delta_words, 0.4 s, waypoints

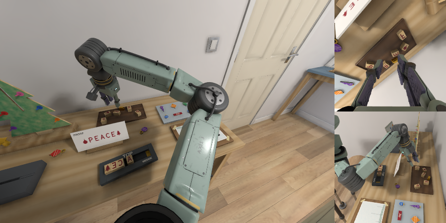R -260 301 447, -19 91 36, -90 -31 31, 35. Base. Camera 446, 0 63 78, 100 0 0

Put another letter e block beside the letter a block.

R left 40 down 75 away 82 tipnear 18 ccw 16 tipright 14 B500500500
